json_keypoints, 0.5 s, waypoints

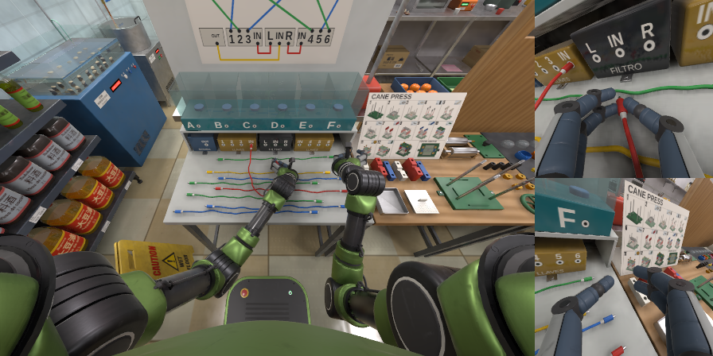R 576 -332 987, 77 -54 -34, -40 -83 40, 26, tips 0 -22 145, 12 21 147, -12 21 147. L 664 -56 835, 89 30 -34, 16 -91 -38, 7, tips 0 7 144, 12 -20 147, -12 -13 146. Base. Head 0 55. Camera 104 -2 1503, 57 0 -82, 0 -100 0
{"right": {"points": [483.4, -267.4, 1028.1, 584.8, -313.2, 977.6, 566.3, -351.1, 995.8], "thumb": [0.0, -22.2, 145.5], "index": [11.5, 21.1, 147.1], "middle": [-11.5, 20.8, 146.7]}, "left": {"points": [556.5, -92.0, 875.2, 665.8, -68.6, 829.5, 661.6, -44.2, 839.8], "thumb": [0.0, 7.4, 144.1], "index": [11.5, -19.6, 146.6], "middle": [-11.5, -13.3, 145.8]}, "base": [0.0, 0.0, 0.000], "head": [-0.002, 0.958]}

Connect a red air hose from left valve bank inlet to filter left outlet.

{"right": {"points": [484.0, -266.8, 1028.3, 585.4, -312.6, 977.8, 566.9, -350.6, 996.1], "thumb": [0.0, -22.2, 145.4], "index": [11.5, 21.2, 147.0], "middle": [-11.5, 20.9, 146.6]}, "left": {"points": [536.8, -87.2, 910.9, 646.3, -65.9, 863.7, 641.2, -36.9, 875.6], "thumb": [0.0, 10.3, 144.4], "index": [11.5, -22.6, 146.6], "middle": [-11.5, -16.2, 146.3]}, "base": [0.8, 0.0, 0.000]}
